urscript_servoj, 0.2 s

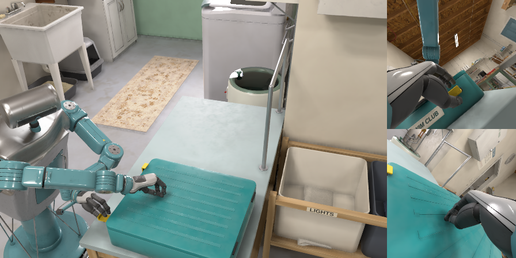R joints 152 22 -141 79 -10 12 141, 755 -91 915, 31 25 -92, 70 59 40, 0, tips 11 52 120, 20 46 124, 5 56 126. L joints 84 -11 -87 95 -36 -84 81, 582 -202 862, 84 -27 -47, -45 14 -88, 35, tips 15 -21 125, 21 -71 125, 4 -72 125. Torso joints 70. Base. Camera 1222 -974 1893, -28 77 -57, 95 31 -4
servoj([2.6487, 0.3872, -2.4686, 1.3776, -0.1753, 0.2161, 2.4636]) # right
rq_move(255) # right
set_thumb([0.011, 0.052, 0.120]) # right
set_index([0.020, 0.046, 0.124]) # right
set_middle([0.005, 0.056, 0.126]) # right
servoj([1.4695, -0.1931, -1.5268, 1.6514, -0.6239, -1.4612, 1.4217]) # left
rq_move(161) # left
set_thumb([0.015, -0.021, 0.125]) # left
set_index([0.021, -0.071, 0.125]) # left
set_middle([0.004, -0.072, 0.125]) # left
set_torso([0.070])
set_base([0.000, 0.000, 0.0000])

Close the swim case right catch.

servoj([2.6279, 0.3821, -2.4761, 1.3754, -0.1812, 0.2190, 2.4567]) # right
set_thumb([0.015, 0.060, 0.115]) # right
set_index([0.021, 0.038, 0.120]) # right
set_middle([0.004, 0.048, 0.122]) # right
servoj([1.4815, -0.1950, -1.5208, 1.6606, -0.6104, -1.4696, 1.4121]) # left
rq_move(164) # left
set_thumb([0.015, -0.022, 0.125]) # left
set_torso([0.069])
set_base([0.000, 0.000, -0.0002])
